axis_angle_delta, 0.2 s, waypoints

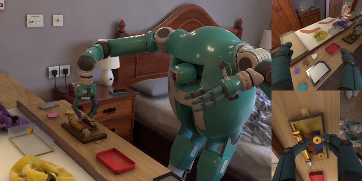R 489 -248 67, 0 1 -100, -99 15 0, 30, tips 0 -24 145, 12 23 147, -12 23 146. L 445 309 306, 76 -50 -41, -61 -78 -17, 126, tips 0 75 145, 12 -74 147, -12 -74 147. Base. Camera 1176 919 630, -61 -73 -31, -78 62 7

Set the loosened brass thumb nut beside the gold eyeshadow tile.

right position: 0.0 -0.1 -0.2; rotation: 0.01 0.00 -1.00 29.5; gripper: 2.9; thumb: 0.0 0.2 0.0; index: 0.0 -0.2 0.0; middle: 0.0 -0.2 0.0
left position: 0.0 0.0 0.0; rotation: -0.29 -0.02 -0.96 0.6
base: 0.0 -0.1 0.0
